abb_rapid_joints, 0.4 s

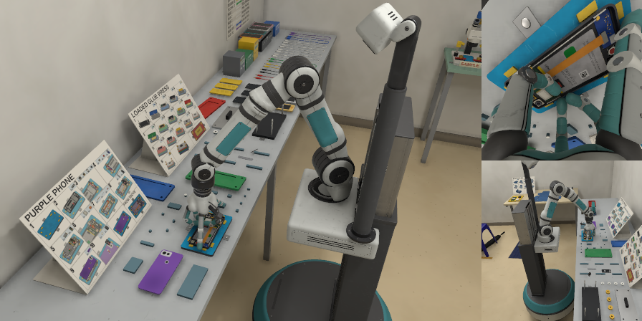R joints -26 18 122 -3 36 28, 466 189 14, 6 0 -100, 100 -1 6, 14, tips 0 -16 129, 111 -36 131, 9 12 129, -9 12 129, -112 -36 130. Torso joints 522. Base. Camera 33 1184 1033, 23 -79 -57, -96 -29 1
MoveAbsJ [-25.7,18.2,122.4,-2.5,36.1,28.2], vmax, fine, tool0;
g_MoveTo 14.2;
Set_thumb [0.0,-15.6,128.8];
Set_index [110.8,-35.7,131.2];
Set_middle [8.6,12.1,129.2];
Set_ring [-8.6,12.1,129.2];
Set_little [-112.3,-36.4,129.5];
Set_torso [522.0];
Set_base [0.0,0.0,0.0];

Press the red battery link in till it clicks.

MoveAbsJ [-25.7,16.3,122.4,-2.6,38.4,28.2], vmax, fine, tool0;
g_MoveTo 21.3;
Set_thumb [0.0,-17.6,134.8];
Set_index [113.2,-36.5,128.8];
Set_middle [11.0,15.2,135.2];
Set_ring [-11.1,15.2,135.2];
Set_little [-112.1,-36.4,129.6];
Set_torso [520.7];
Set_base [0.0,0.1,0.0];
